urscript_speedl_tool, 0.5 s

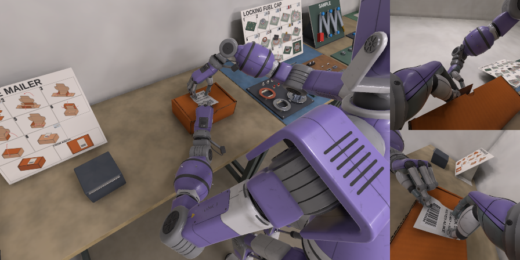R 44 606 709, -2 100 -1, -95 -2 -31, 35, tips 15 21 124, 21 71 126, 4 71 125, -12 72 121. L 70 601 629, 6 33 94, -2 94 -33, 0, tips 15 -41 124, 17 -52 126, 6 -45 64, -10 -43 57. Base. Camera 1520, 3 77 64, 100 -3 0

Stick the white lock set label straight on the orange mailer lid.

speedl(in_tool([0.000, 0.000, 0.001, 0.00, 0.00, 0.00]), a=5) # right
rq_move(165) # right
set_thumb([0.001, 0.002, 0.001]) # right
set_index([0.000, 0.000, 0.000]) # right
set_middle([0.000, 0.000, 0.000]) # right
set_ring([0.000, 0.000, 0.000]) # right
speedl(in_tool([0.000, -0.012, 0.000, 0.00, 0.00, 0.00]), a=5) # left
rq_move(255) # left
set_thumb([-0.002, 0.013, 0.003]) # left
set_index([-0.002, -0.014, 0.003]) # left
set_middle([0.000, 0.000, -0.002]) # left
set_ring([0.000, -0.003, -0.001]) # left
set_base([0.000, 0.000, 0.000])
